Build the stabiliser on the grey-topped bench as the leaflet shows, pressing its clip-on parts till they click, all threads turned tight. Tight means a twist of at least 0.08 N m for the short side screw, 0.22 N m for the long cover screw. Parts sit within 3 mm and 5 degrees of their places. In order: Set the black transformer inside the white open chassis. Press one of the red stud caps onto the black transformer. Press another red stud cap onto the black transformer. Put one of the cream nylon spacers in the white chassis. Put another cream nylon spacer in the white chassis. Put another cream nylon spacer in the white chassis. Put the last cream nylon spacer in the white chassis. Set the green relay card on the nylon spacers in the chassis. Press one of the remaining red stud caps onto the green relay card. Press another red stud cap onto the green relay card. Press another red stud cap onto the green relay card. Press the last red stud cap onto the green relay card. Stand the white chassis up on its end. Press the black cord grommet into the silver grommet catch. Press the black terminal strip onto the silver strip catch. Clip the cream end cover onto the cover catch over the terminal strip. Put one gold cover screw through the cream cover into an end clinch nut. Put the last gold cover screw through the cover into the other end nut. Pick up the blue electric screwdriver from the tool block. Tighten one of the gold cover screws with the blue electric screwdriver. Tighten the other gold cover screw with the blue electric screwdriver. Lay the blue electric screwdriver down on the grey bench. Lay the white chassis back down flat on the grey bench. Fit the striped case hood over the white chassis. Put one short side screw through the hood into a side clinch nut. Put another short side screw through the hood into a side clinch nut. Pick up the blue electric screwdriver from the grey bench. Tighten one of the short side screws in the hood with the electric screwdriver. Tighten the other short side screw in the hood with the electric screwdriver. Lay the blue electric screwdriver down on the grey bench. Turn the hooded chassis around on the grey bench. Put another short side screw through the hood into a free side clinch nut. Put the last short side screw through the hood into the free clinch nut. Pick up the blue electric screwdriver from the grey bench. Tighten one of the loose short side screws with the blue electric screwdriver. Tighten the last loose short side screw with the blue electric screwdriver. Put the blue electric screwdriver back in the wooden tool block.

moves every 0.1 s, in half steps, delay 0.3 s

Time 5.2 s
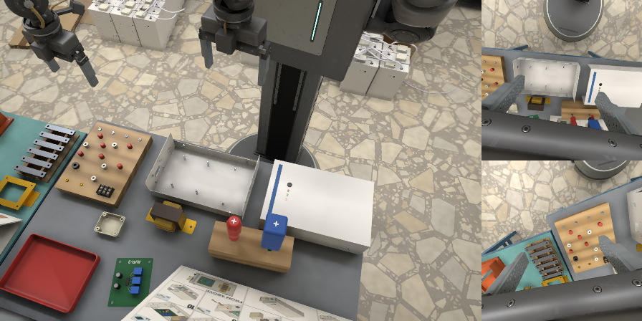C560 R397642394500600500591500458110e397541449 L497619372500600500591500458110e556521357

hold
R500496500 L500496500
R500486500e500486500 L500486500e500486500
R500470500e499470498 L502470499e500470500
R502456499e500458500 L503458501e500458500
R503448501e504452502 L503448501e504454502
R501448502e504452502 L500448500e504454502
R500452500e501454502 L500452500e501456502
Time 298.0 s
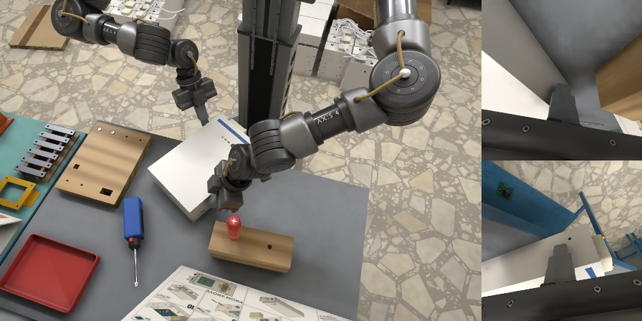C560 R477687388525588460585500553000e397630430 L479687326456590495510499400000e564596340

R545496481 L457498529
R532496483 L470500527
R521496488 L477500523
R510494500 L487498509e487494502
R503492512 L492496496
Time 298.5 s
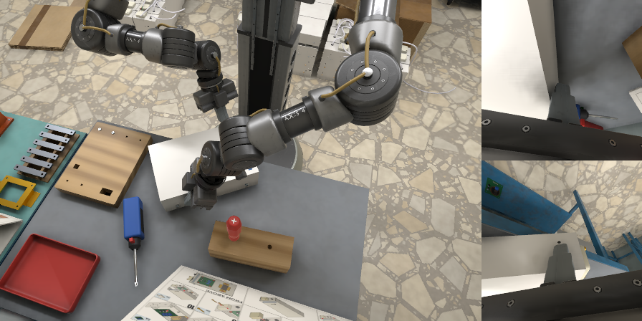C560 R491687386526588460584499554000e410632422 L465687328456589494510499400000e552598342

L497496492
R502498506
hold
hold
R500472500e504462459 L500474500
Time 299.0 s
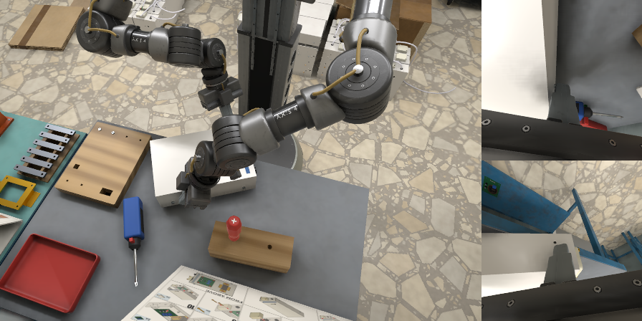C560 R493686387526588459584499554000e413633421 L463686329455589496509500400000e549597342

R498444501500500500524e507420421 L498448501
R494424499e507390406 L498428501
R483426500500498500500e495382424 L503428501499506498540
R447454500496494498500e432414485 L514448503493526490540
R412486502494492494500e370478569 L519472507488548482540
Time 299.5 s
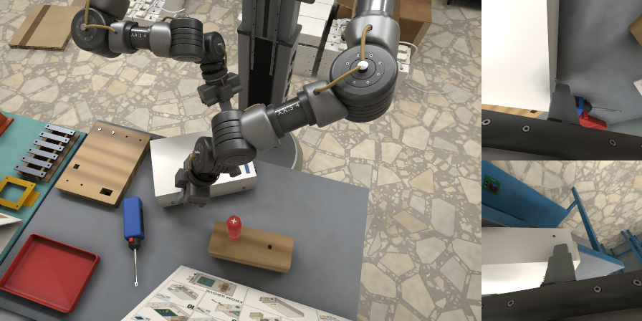C560 R493680388527587459584499554000e413625413 L462681329455589496509499400000e550594341

R387506501492490491500e347528637 L520490508484560477540
R383512502492488491500e359538666 L518498509483564475540
R387512501490488492500e382522664 L524502508483564475540
R393508500490488492500 L531500503483562478540
R395510498490488492500 L534502501483562478540
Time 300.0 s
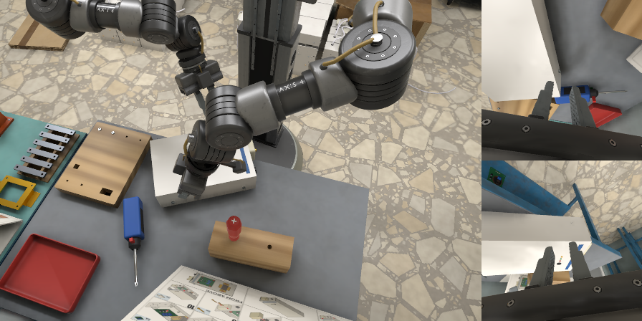C560 R478671387532585457582499558024e393612418 L467669329464593500479492402034e548581339

R394510497490488492500 L530502501484562477532
R389512500490488492500 L527500504484564477500
R387512501490488492500 L524500503482564476500
R392512501490490492500 L524506500483560478500e457470519
R395510501490490492500e478466553 L524512500487554480500
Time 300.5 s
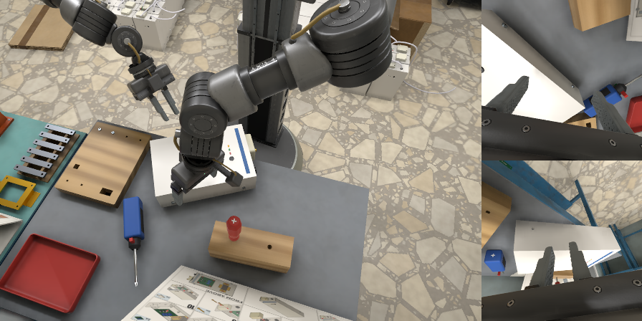C560 R449674386542579455575498566024e368611454 L474670331486599501428490432106e537572341

R395510501492488491500 L519524499491536487500
R395512498493488493500 L507534500496516493500
R412522499493492493500 L502528499498504497500
R430528499494494494500
R457538500496496498500
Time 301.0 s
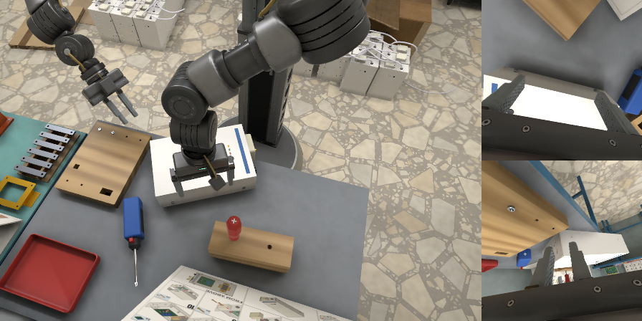C560 R420677386553571453567499574024e361603472 L479672331502600491403499476109e527566345

R481540501 L503498501
R497526502
R500510500500500500500
hold
hold
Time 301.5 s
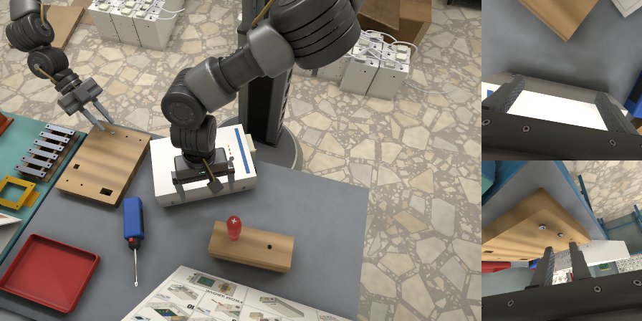C560 R404685386558567453563500578024e361604473 L479676331503599490402501478109e526569346

R513510494
R521518488
R518516490
R507506496
hold
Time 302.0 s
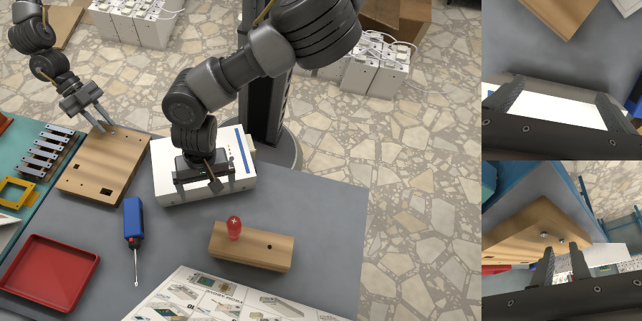C560 R404687386558567453563500578024e362605472 L480676331503599490403500478109e526569346

R500500500501500502476
hold
hold
hold
hold
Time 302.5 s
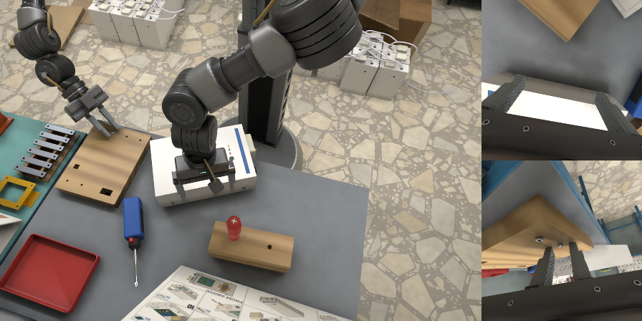C560 R406689384558567453563500578024e363607470 L480676331503599490403500478109e526569346

hold
hold
hold
hold
hold
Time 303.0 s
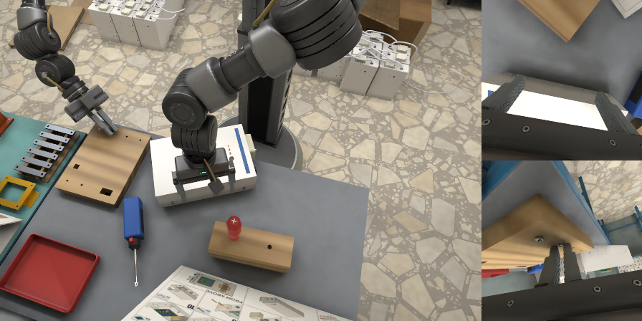C560 R406689384557567454563500578008e363607470 L480676331503599490403500478109e526569346

R501472502 L501520502e504524499
R501446502498496501500 L501540502e507546500
R511446502490484514500 L502548503501500502500
R524462503483468528500 L501540502
R532484505475456538500 L500528507
R533500506473452542500e498484479 L496512512
R534508508474452544500 L497502509
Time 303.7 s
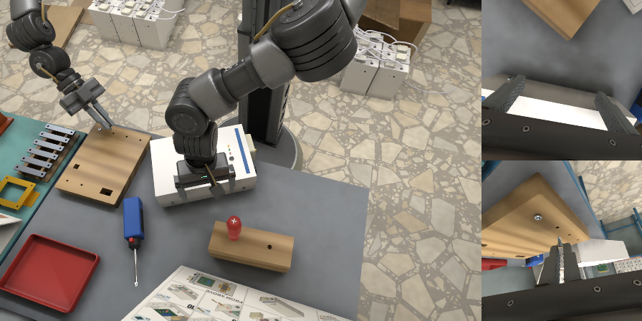C560 R407681385557568454559504580008e361603472 L480682331503599490403500478109e527576346

R533506506474452544500
R533506506474450544500
R532506505473450545500
R534506504473450545500
R532506505473452545500
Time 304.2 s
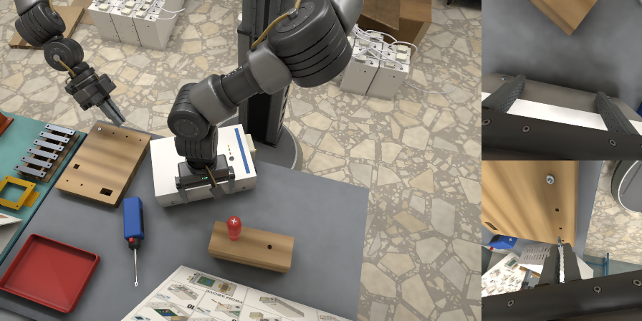C560 R416680386547578459514540591008e360600467 L479686333502599490403500478109e526579346

R531506503473452545500
R532506505473452545500
R533504502473450545500
R534504504474450544500
R533504502474452544500e512520485
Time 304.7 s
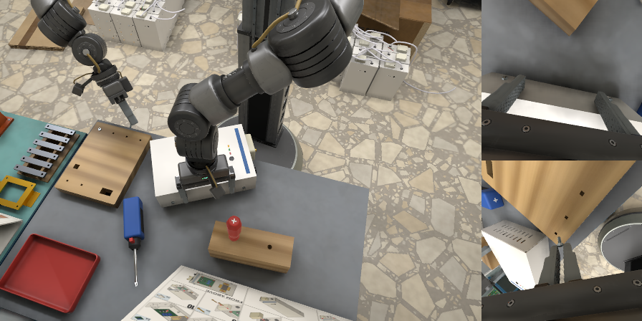C560 R424682388533584457455554571008e362602462 L479686333502599490403500478109e526579346

R536504503471452543500e513524491
R536502503471450543500e514530500
R536502503473450545500
R534504501473450545500
R534510496473452542500
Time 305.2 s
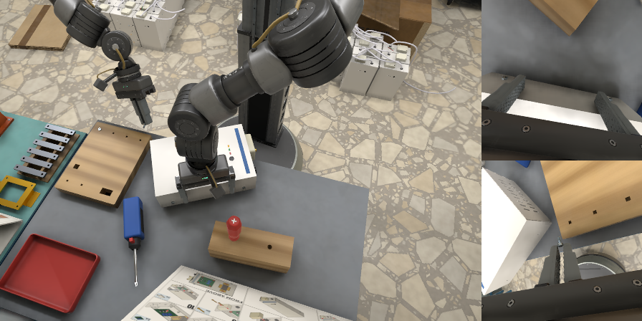C560 R433683388520582447412539528008e365607458 L479686333502599490403500478109e526579346

R530532480479464533500
R525554462486478522500
R517550454492488510500
R511534459
R505516475
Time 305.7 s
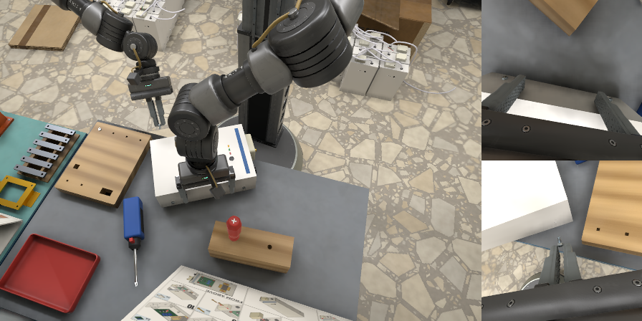C560 R442686387515575436402505483008e371619460 L479686333502599490403500478109e526579346

hold
hold
hold
R500500493
R500500486
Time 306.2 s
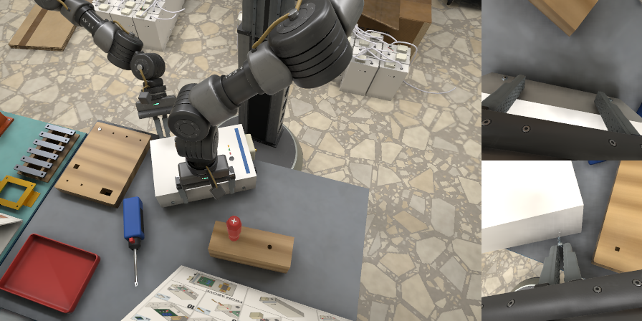C560 R444694379515574434403500477008e376625456 L479686333502599490403500478109e526579346

R502498482
R503498486
R502500492
hold
hold
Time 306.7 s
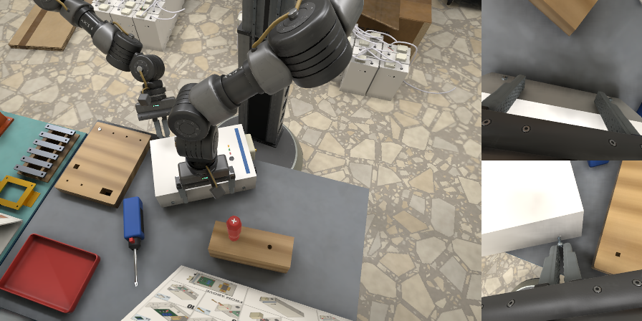C560 R445694377515574434403500477008e377625454 L479686333502599490403500478109e526579346

hold
R501500497
R502500496
hold
hold
R502500499500500500513
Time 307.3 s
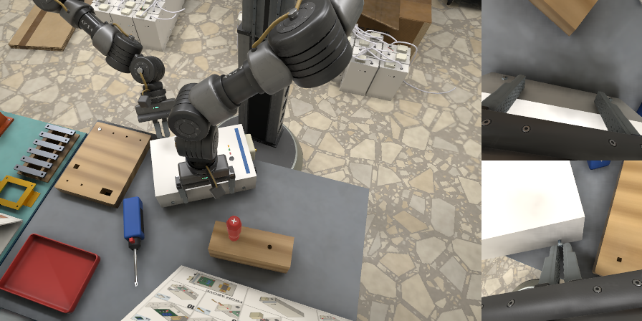C560 R445694376515574434403500477008e377625453 L479686333502599490403500478109e526579346

hold
hold
R500500500
hold
hold
hold
